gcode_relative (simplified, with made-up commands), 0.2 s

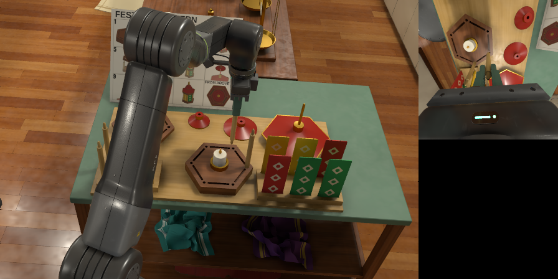R 649 26 201, -1 0 -100, 88 47 -1, 13. Base. Camera -237 -355 1039, 63 32 -71, 51 -86 6

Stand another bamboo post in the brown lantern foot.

G91 G1 X4.0 Y-4.6 Z-7.0 A0.0 B0.0 C0.0 S0.0
